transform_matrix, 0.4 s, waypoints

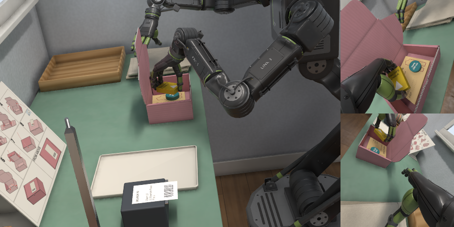R 564 -308 894, 8 2 -100, 42 91 5, 96, tips 16 -36 106, 21 129 107, 4 130 108, -12 130 104, -31 125 83. L 491 20 879, 0 1 -100, -81 59 0, 69, tips 15 -9 125, 21 -92 125, 4 -92 125, -13 -92 122, -27 -89 109. Base. Camera 416 1632 1598, 5 -89 -46, -99 1 -14
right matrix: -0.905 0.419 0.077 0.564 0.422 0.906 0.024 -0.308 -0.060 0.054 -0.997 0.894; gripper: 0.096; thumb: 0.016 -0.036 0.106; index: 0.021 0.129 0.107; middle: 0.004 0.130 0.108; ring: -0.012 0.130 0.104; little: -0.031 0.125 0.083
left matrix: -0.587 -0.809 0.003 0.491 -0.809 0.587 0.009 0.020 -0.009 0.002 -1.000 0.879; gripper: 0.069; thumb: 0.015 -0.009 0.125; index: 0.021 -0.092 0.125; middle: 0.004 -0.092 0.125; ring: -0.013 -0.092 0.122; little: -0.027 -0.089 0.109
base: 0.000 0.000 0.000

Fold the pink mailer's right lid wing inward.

right matrix: -0.904 0.419 0.081 0.590 0.421 0.907 0.016 -0.263 -0.067 0.049 -0.997 0.892; ring: -0.012 0.131 0.104
left matrix: -0.587 -0.809 0.005 0.491 -0.809 0.587 0.001 0.022 -0.004 -0.003 -1.000 0.819; gripper: 0.054; thumb: 0.016 -0.054 0.113; index: 0.020 -0.066 0.124; middle: 0.005 -0.076 0.123; ring: -0.012 -0.085 0.122
